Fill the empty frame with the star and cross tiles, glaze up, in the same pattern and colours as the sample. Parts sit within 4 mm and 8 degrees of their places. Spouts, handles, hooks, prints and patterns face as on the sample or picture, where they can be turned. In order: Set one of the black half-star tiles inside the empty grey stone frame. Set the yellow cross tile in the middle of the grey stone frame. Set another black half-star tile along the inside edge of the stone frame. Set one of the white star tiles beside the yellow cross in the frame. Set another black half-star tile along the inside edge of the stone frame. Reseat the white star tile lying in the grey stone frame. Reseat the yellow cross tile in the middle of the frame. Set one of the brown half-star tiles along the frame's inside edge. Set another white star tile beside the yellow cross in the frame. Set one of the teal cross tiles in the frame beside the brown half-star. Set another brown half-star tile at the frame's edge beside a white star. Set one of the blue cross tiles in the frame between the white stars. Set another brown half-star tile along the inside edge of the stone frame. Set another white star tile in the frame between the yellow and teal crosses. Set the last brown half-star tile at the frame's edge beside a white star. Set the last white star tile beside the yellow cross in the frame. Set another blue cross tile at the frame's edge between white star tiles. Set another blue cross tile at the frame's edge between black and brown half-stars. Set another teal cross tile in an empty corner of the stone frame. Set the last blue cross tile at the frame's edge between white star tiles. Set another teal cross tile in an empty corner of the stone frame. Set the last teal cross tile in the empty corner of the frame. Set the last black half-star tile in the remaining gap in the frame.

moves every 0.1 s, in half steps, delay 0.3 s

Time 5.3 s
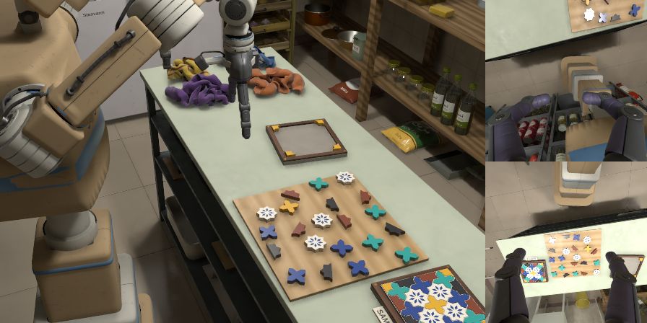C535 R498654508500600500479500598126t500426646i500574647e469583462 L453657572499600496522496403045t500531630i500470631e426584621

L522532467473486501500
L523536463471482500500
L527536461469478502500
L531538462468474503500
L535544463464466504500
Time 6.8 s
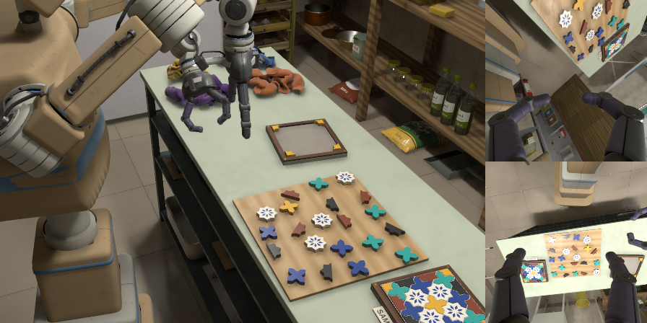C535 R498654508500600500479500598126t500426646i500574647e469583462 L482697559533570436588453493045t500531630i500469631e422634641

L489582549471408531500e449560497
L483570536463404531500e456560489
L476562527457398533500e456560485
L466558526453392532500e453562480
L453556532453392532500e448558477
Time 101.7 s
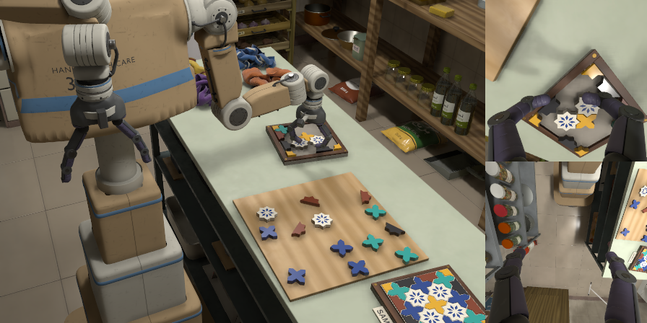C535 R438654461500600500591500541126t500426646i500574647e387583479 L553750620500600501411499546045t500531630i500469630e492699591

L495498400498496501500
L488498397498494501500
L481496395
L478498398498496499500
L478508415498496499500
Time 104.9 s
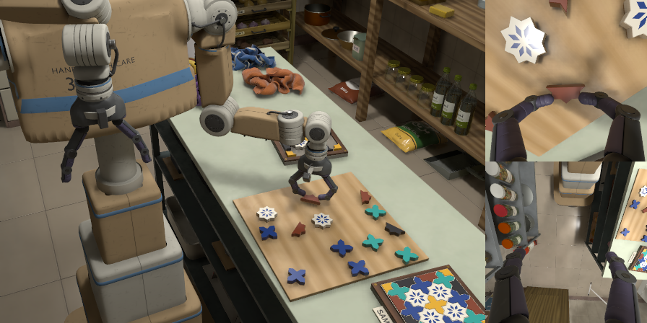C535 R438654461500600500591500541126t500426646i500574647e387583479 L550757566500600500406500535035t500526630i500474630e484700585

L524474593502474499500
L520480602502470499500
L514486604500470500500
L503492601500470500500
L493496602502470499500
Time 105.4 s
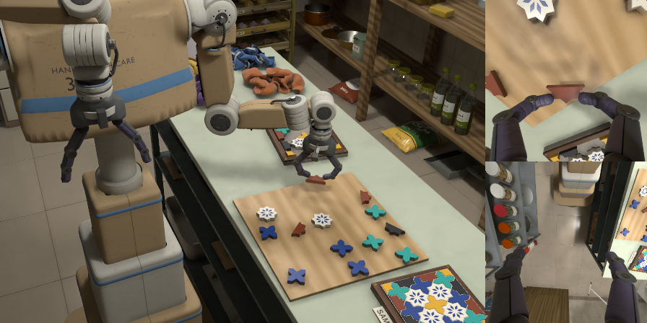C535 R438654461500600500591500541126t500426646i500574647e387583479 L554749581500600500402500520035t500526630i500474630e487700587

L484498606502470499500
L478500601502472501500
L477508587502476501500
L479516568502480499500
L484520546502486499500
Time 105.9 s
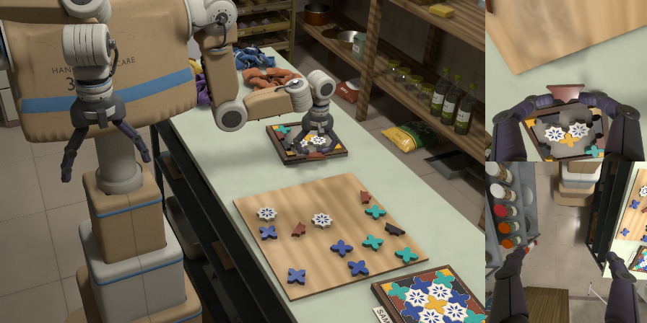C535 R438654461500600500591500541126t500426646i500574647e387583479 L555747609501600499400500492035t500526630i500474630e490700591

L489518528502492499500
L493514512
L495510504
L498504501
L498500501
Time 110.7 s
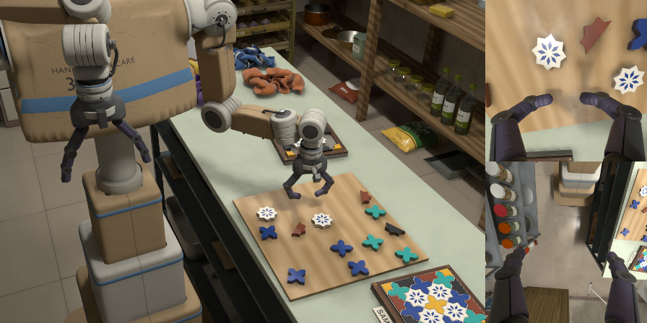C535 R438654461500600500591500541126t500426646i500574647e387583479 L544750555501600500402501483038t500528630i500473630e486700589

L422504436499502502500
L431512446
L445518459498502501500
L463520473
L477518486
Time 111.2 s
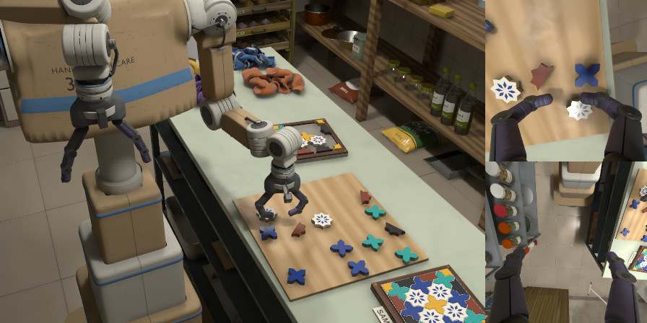C535 R438654461500600500591500541126t500426646i500574647e387583480 L524752537501600500401501484038t500528630i500473630e485700591

L488512493
L496508499
L498504501
L499502502
hold
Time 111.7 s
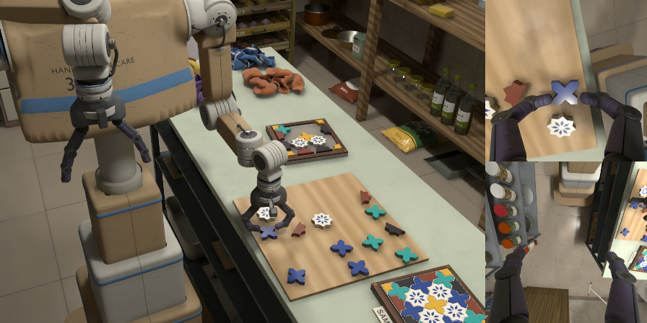C535 R438654461500600500591500541126t500426646i500574647e387583480 L517757531500600500401500485038t500528630i500473630e484700590

hold
L498498501
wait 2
L501498504
L502500506
L499502504
L499504502t500494500i500505500
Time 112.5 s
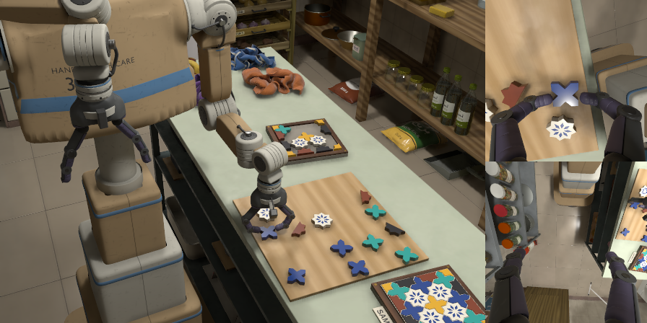C535 R438654461500600500591500541126t500426646i500574647e387583480 L517758531500600500401500485038t500528630i500473630e483700590

L498504501
hold
Lt500498500i500505500
Lt500499500i500505500
Lt500498500
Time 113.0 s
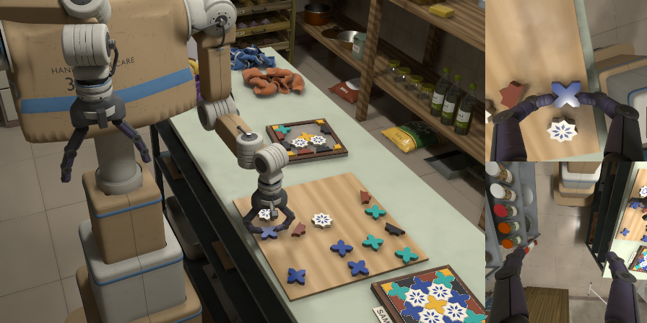C535 R438654461500600500591500541126t500426646i500574647e387583480 L517759532500600500401500485031t500524630i500476630e482700590

L499496502t500501499i500502499
L499492502t500498498i500506497
L499486502t500496497i500509495
L501476504i500508496
L506468507500498500500t500493497i500509496
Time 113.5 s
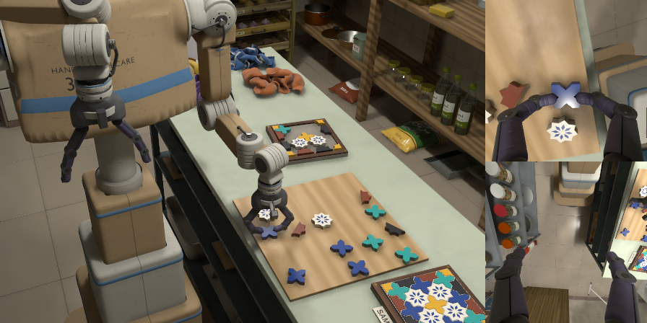C535 R438654461500600500591500541126t500426646i500574647e387583480 L518759532500600500401500485027t500523630i500479631e482700590

L521464517500494500500t500493498
L537466527500490500500
L543476534502490499500
L543484534502490499500
L545484533500488500500
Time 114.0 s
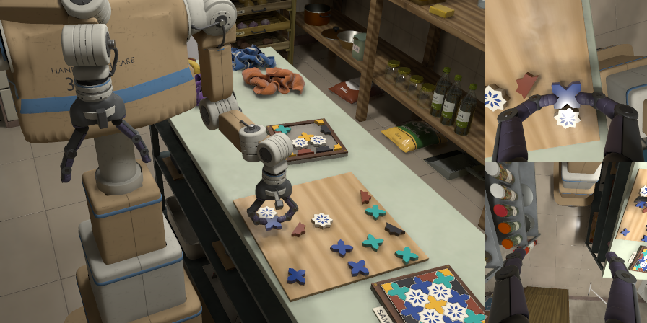C535 R438654461500600500591500541126t500426646i500574647e387583480 L521752534500600499402500482027t500523630i500479630e484700591

L545486535500488500500
L559488550500484500500
L571490563502480499500
L572494571502478499500
L568496574501478498500
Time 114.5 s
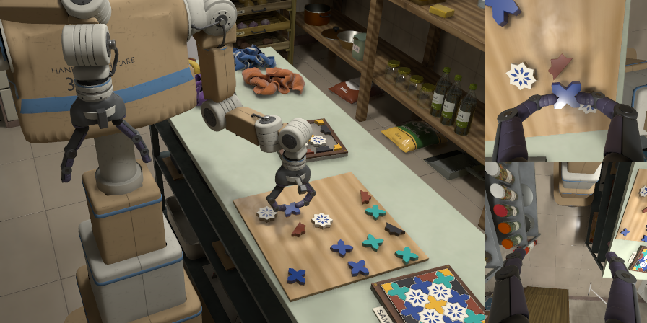C535 R438654461500600500591500541126t500426646i500574647e387583480 L534748544500600499404500471027t500523631i500479630e486700590

L561496579501478498500
L551496579501478498500
L544496583501478498500
L537498589502478499500
L527498590502478499500
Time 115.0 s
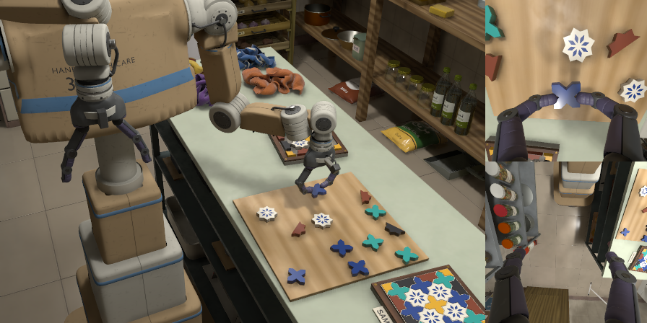C535 R438654461500600500591500541126t500426646i500574647e387583479 L553748564500600499412499452027t500523631i500479630e491700589

L520496594502478499500
L510496597502478499500
L501496601502478499500
L493498604502478499500
L490498605502478499500
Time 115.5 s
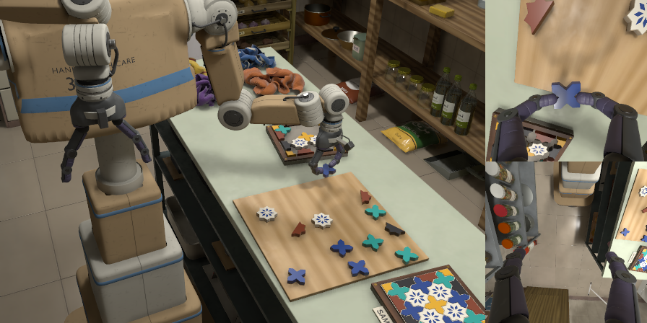C535 R438654461500600500591500541126t500426646i500574647e387583479 L562748588500600499424499435027t500523631i500479630e495699591

L484498608502478499500
L480498607502478499500
L480506591502482499500
L482516571502486499500
L488520547502490499500
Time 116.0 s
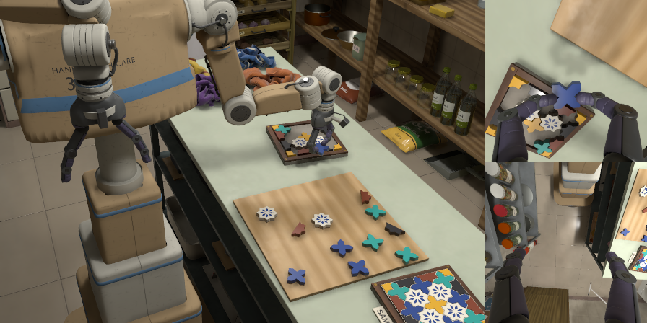C535 R438654461500600500591500541126t500426646i500574647e387583479 L559748617500600499440499420027t500523631i500479630e497698596

L493518527
L495512514
L497508505
L498504501
L498502501
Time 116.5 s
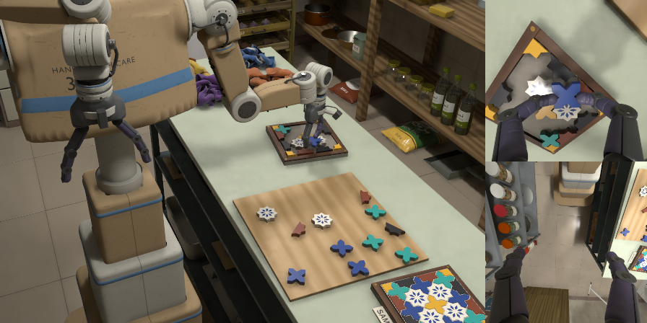C535 R438654461500600500591500541126t500426646i500574647e387583479 L556753631500600500448500415027t500523631i500479630e499697598

hold
L498496499500498500500
L498496499
hold
hold
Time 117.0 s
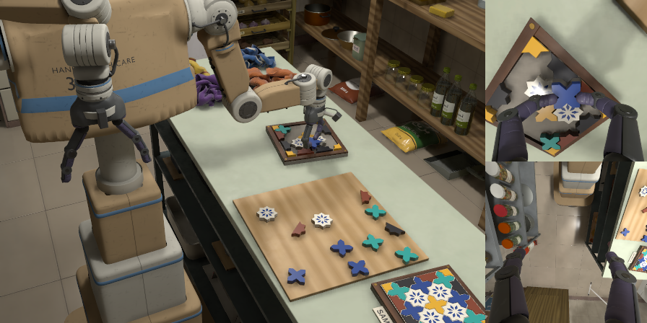C535 R438654461500600500591500541126t500426646i500574647e387583479 L557754632500600500448500415027t500523631i500479630e499697598

L496500501
L496504501
L496508499
L496508499
L496506501
L498502501
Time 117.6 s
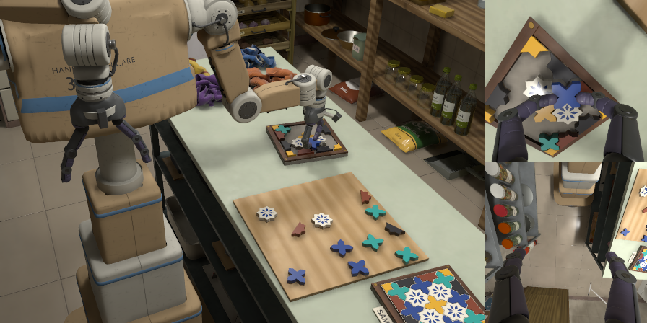C535 R438654461500600500591500541126t500426646i500574647e387583479 L556755632500600500448500414027t500523631i500479630e499697597

hold
L498498501
hold
hold
L498498501t500495497i500507498
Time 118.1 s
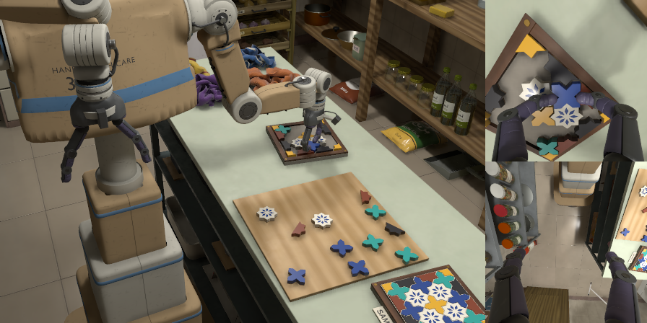C535 R438654461500600500591500541126t500426646i500574647e387583479 L556757631500600500448500414027t500523631i500479630e499697597

Lt500498499i500502499
L499498502t500501500i500499500
Lt500504500i500497499
L498494501i500496500
L498490501
L498482499
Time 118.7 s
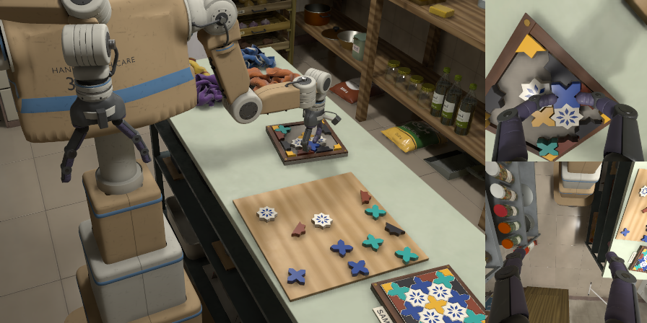C535 R438654461500600500591500541126t500426646i500574647e387583479 L556757631500600500448500414027t500523630i500479630e499697597

L500474494
L507470481500496500500
L517470464500492500500t500504500i500495500
L531478440500488500500t500505500i500494500
L540490420498484501500
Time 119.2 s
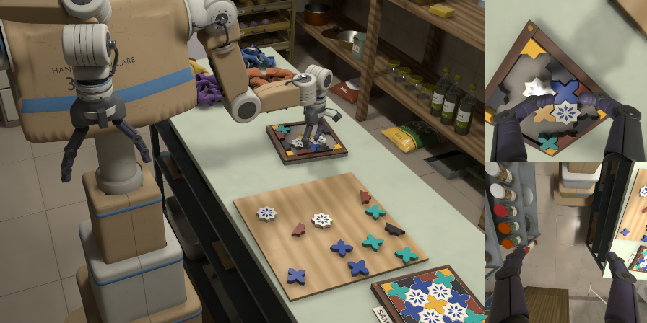C535 R438654461500600500591500541126t500426646i500574647e387583479 L557753630500600500449500414034t500526630i500475630e499697597

L544496411498482501500
L547496408499480498500
L547496408499480498500
L546496411498482499500
L544496411498482499500
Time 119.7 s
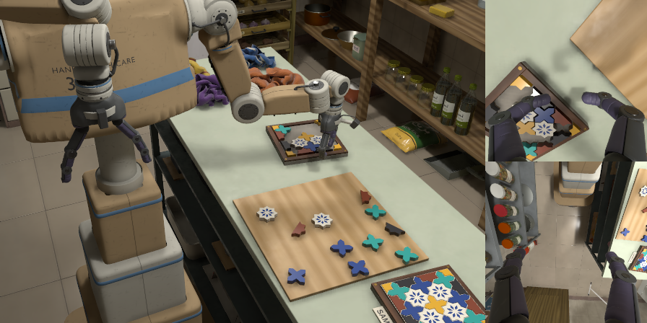C535 R438654461500600500591500541126t500426646i500574647e387583479 L567750611500600501461500408045t500531630i500470631e502696596

L545496409499480498500
L546500411500480500500
L545504415498482499500
L536510428498486499500
L528516443499488498500
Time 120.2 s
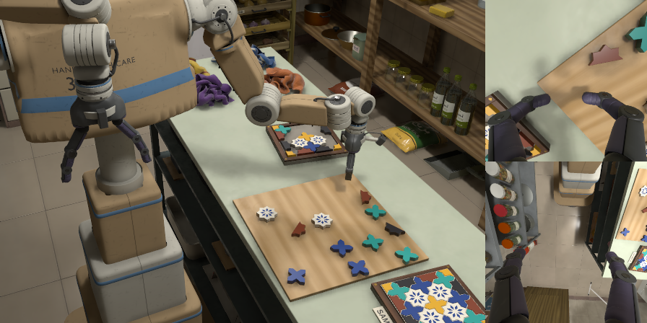C535 R438654461500600500591500541126t500426646i500574647e387583479 L580751586500600501479501402045t500531630i500470631e514693587

L518516462499492498500
L510516476499496498500
L501512489
L497508497
L496504501
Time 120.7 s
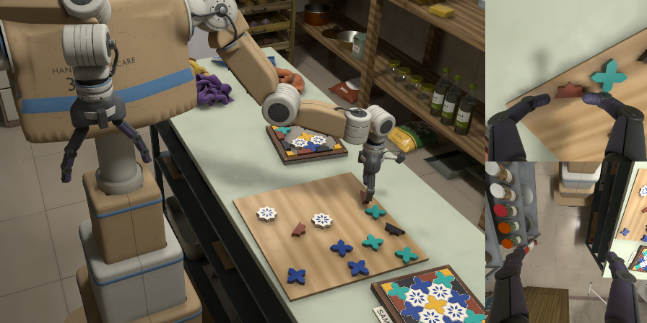C535 R438654461500600500591500541126t500426646i500574647e387583479 L589755569499600500490500400045t500531630i500470631e525685574

hold
hold
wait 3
L497496503
hold
hold
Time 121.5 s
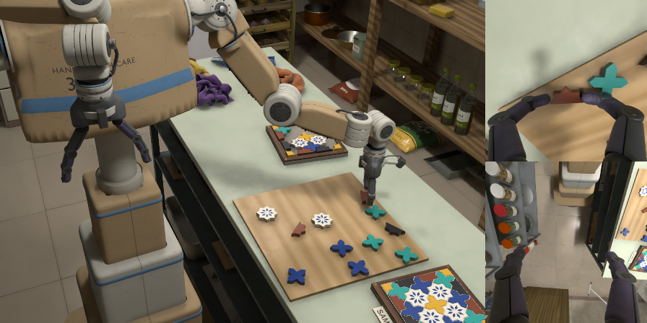C535 R438654461500600500591500541126t500426646i500574647e387583479 L590758569500600500490500400045t500531630i500470631e525684572

hold
L494496502500498500500
L492498502500496500500
L492502500500496500500
L494504502t500497500i500505500
L496502501
L498500501t500493500i500505500
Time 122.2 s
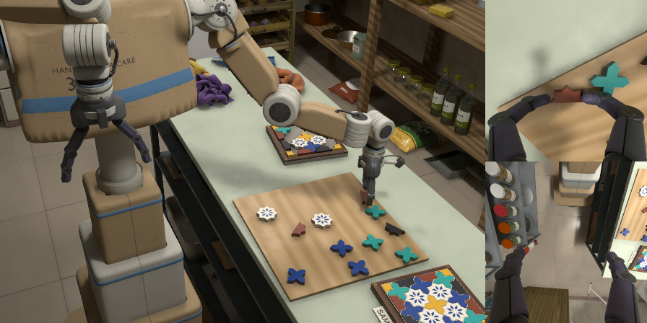C535 R438654461500600500591500541126t500426646i500574647e387583479 L589758569500600500492500400045t500531630i500470631e525685572

Li500505500
Lt500501500i500501500
Lt500500499i500505498
L496496501t500498498i500506497
L496490501t500496499i500506498
L496482501t500496499
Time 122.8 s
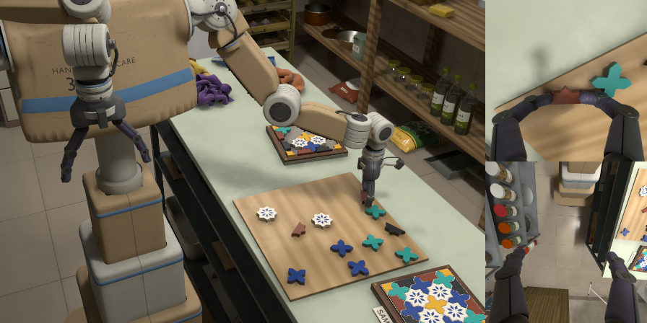C535 R438654461500600500591500541126t500426646i500574647e387583479 L589759569500600500493500400037t500527630i500474631e525684571

L495474504t500496499i500505499
L493468510500504500500t500495498i500507498
L489464526500510500500i500508497
L484466546500516500500
L476470569500524500500t500493497i500510496
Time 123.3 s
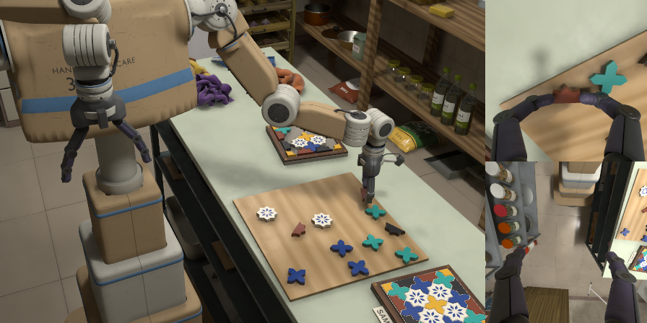C535 R438654461500600500591500541126t500426646i500574647e387583479 L588756569500600500492500400035t500527630i500475630e524685572

L468474588500532500500
L465480597500536500500
L464486595501534502500
L464492595501534502500
L466496595500534500500
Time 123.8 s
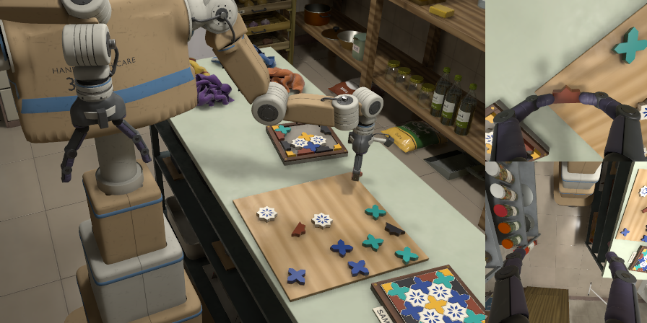C535 R438654461500600500591500541126t500426646i500574647e387583479 L583748586501600500471500404035t500527630i500475630e518691585

L466498595500534500500
L467498596500536500500
L465498597502536501500
L464498595502534501500
L464498595500534500500
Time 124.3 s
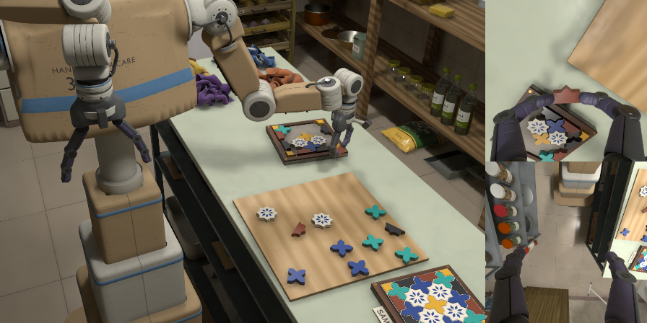C535 R438654461500600500591500541126t500426646i500574647e387583479 L574747612501600499441500419035t500527630i500475630e510694595

L466496595500534500500
L466496595502536499500
L467496596502536499500
L467498596502536499500
L466498595502534499500
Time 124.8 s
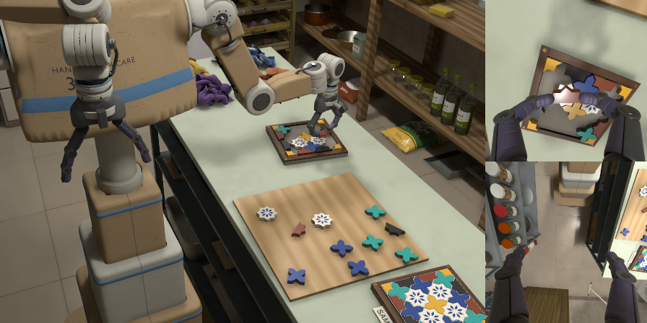C535 R438654461500600500591500541126t500426646i500574647e387583479 L565747638500600499418499443035t500527630i500475630e508693602

L472506578502528499500
L477516560502522499500
L485520542502516499500
L488518524502508501500
L493512512
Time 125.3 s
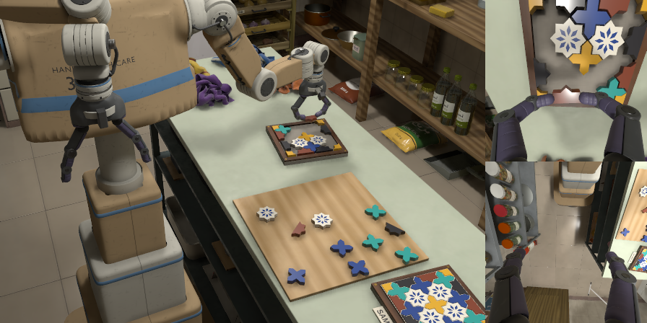C535 R438654461500600500591500541126t500426646i500574647e387583479 L557749662501600499405500470035t500527630i500475630e510689612

L497508505500502500500
L498504501
hold
hold
L498498499
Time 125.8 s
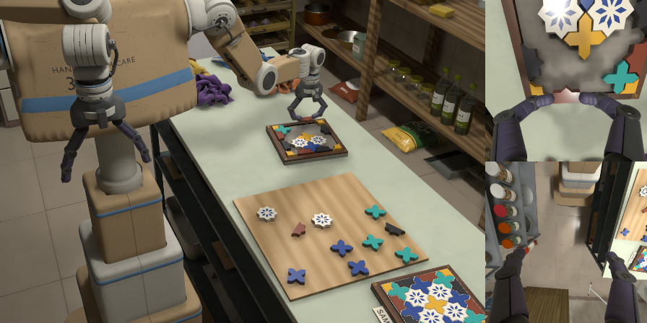C535 R438654461500600500591500541126t500426646i500574647e387583479 L555754667500600500403500477035t500527630i500475630e510687617

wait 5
L498498501
hold
hold
hold
L498502501502498499500
L498506499504498499500
L498510499
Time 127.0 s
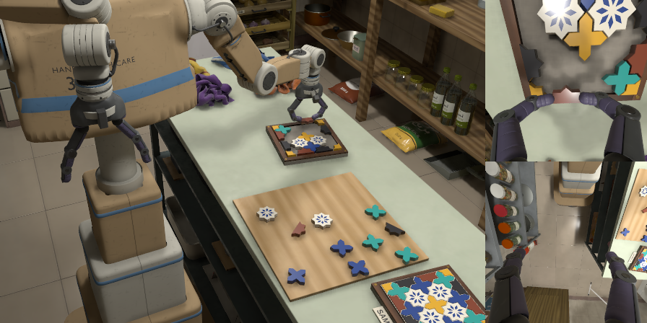C535 R438654461500600500591500541126t500426646i500574647e387583479 L555754667500600500403500476035t500527630i500475630e510687617

L498510501
L498508501
L499504502
hold
hold
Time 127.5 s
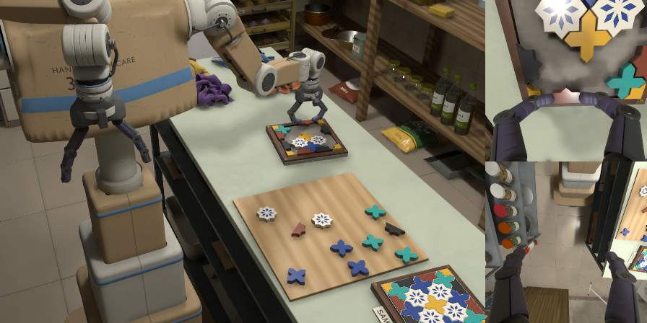C535 R438654461500600500591500541126t500426646i500574647e387583479 L555757667500600501403500476035t500527630i500475630e510687616

hold
L496498501t500497499i500505498
L496500501t500501500i500501500
Lt500502500i500498500
Lt500504500i500496500
L498494501
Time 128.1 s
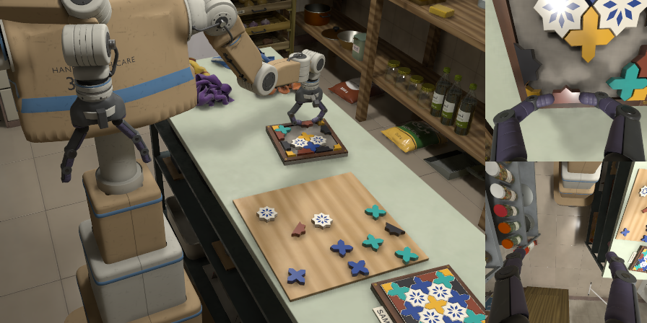C535 R438654461500600500591500541126t500426646i500574647e387583479 L556758667500600502403501476035t500527630i500475630e510687616

L498490499i500497500
L497482497i500498500
L498474492
L499468480
L498470461500498500500t500503501i500496502
